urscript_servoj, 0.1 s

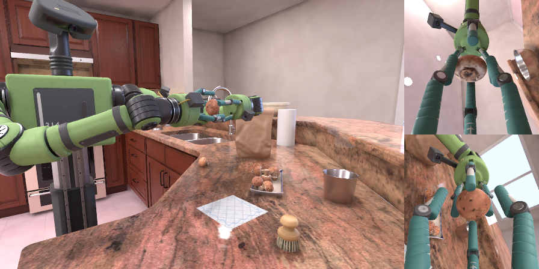R joints 67 -15 -64 67 -59 38 -150, 391 355 273, -25 97 0, 0 0 100, 73. L joints -23 74 35 88 164 -86 10, 388 366 273, 26 -97 0, 0 0 -100, 47. Torso joints 760. Camera 934 -25 299, -83 53 -15, 54 84 -1
servoj([1.1697, -0.2534, -1.1144, 1.1709, -1.0302, 0.6627, -2.6188]) # right
rq_move(73) # right
servoj([-0.4041, 1.2902, 0.6110, 1.5404, 2.8611, -1.5064, 0.1775]) # left
rq_move(139) # left
set_torso([0.760])

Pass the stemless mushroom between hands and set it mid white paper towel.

servoj([1.1701, -0.2542, -1.1140, 1.1694, -1.0300, 0.6636, -2.6191]) # right
rq_move(148) # right
rq_move(148) # left
